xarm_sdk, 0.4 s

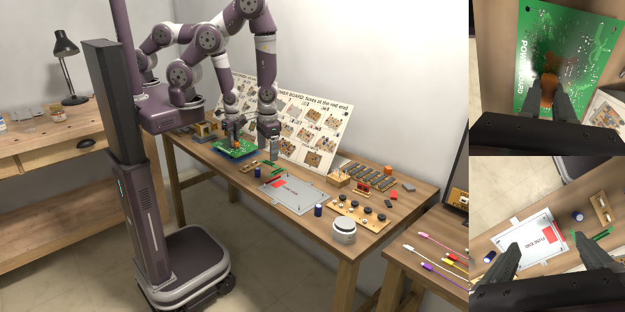R 240 -417 159, -1 0 -100, 30 95 0, 94. L 318 -100 59, 1 0 -100, 100 4 1, 23. Base. Camera -437 -1160 678, 51 72 -47, 80 -60 -5
right.set_servo_cartesian([240.2, -417.0, 158.8, 179.9, -0.4, 162.5])
right.set_gripper_position(850)
left.set_servo_cartesian([317.9, -99.6, 59.2, 179.4, 0.0, 92.2])
left.set_gripper_position(206)
base.move(0.0, 0.0, 0.0)

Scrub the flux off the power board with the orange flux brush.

right.set_servo_cartesian([241.0, -416.6, 159.0, 180.0, -0.4, 162.5])
left.set_servo_cartesian([358.3, -97.2, 56.8, 179.9, 0.1, 92.3])
left.set_gripper_position(0)
base.move(0.0, 0.1, 0.0)
